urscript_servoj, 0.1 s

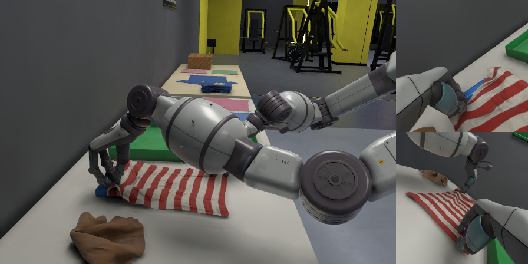R joints 60 44 -48 123 22 -68 45, 690 -105 26, 24 7 -97, 93 27 25, 16, tips 21 40 153, 30 76 155, 6 76 155. L joints 86 11 -44 63 26 -73 29, 983 39 51, 0 0 -100, -100 6 0, 0, tips 20 -47 155, 30 -63 155, 5 -61 153. Torso joints 452. Base. Camera 701 849 465, 6 -95 -32, -100 -7 2
servoj([1.0468, 0.7726, -0.8367, 2.1426, 0.3812, -1.1823, 0.7887]) # right
rq_move(221) # right
set_thumb([0.021, 0.040, 0.153]) # right
set_index([0.030, 0.076, 0.155]) # right
set_middle([0.006, 0.076, 0.155]) # right
servoj([1.4950, 0.1916, -0.7619, 1.0929, 0.4582, -1.2696, 0.5065]) # left
rq_move(255) # left
set_thumb([0.020, -0.047, 0.155]) # left
set_index([0.030, -0.063, 0.155]) # left
set_middle([0.005, -0.061, 0.153]) # left
set_torso([0.452])
set_base([0.000, 0.000, 0.0000])

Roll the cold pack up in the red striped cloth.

servoj([1.0431, 0.7716, -0.8387, 2.1370, 0.3759, -1.1752, 0.7885]) # right
rq_move(212) # right
set_thumb([0.021, 0.036, 0.154]) # right
set_middle([0.005, 0.077, 0.154]) # right
servoj([1.4945, 0.1902, -0.7632, 1.0863, 0.4570, -1.2647, 0.5045]) # left
set_thumb([0.024, -0.071, 0.146]) # left
set_index([0.029, -0.050, 0.149]) # left
set_middle([0.006, -0.058, 0.152]) # left
set_base([0.000, 0.000, 0.0004])
